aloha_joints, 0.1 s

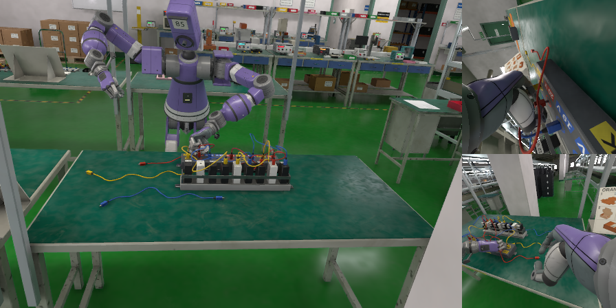R joints 39 130 -31 122 2 29 153, 406 -291 267, -5 63 -77, 100 3 -3, 9, tips 17 30 107, 18 64 108, 6 44 74, -10 40 66. L joints 114 40 -121 110 -16 -35 34, 580 52 64, 88 7 -47, -4 100 6, 2, tips 17 -34 106, 19 -57 108, 7 -45 63, -10 -44 55. Torso joints 416. Base. Camera 1967 -13 692, -90 14 -40, 12 99 7
[1.987, 0.693, -2.120, 1.924, -0.288, -0.608, 0.587, 0.02, 0.017, -0.034, 0.106, 0.019, -0.057, 0.108, 0.007, -0.045, 0.063, -0.010, -0.044, 0.055, 0.683, 2.261, -0.536, 2.129, 0.028, 0.507, 2.662, 0.09, 0.017, 0.030, 0.107, 0.018, 0.064, 0.108, 0.006, 0.044, 0.074, -0.010, 0.040, 0.066, 0.416, 0.000, 0.000, 0.000]

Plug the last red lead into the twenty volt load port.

[1.976, 0.694, -2.118, 1.918, -0.297, -0.605, 0.589, 0.00, 0.018, -0.046, 0.100, 0.021, -0.046, 0.101, 0.007, -0.045, 0.062, -0.010, -0.044, 0.055, 0.681, 2.261, -0.535, 2.128, 0.028, 0.507, 2.663, 0.09, 0.018, 0.030, 0.107, 0.018, 0.064, 0.108, 0.006, 0.043, 0.073, -0.010, 0.040, 0.066, 0.415, 0.000, 0.000, 0.000]
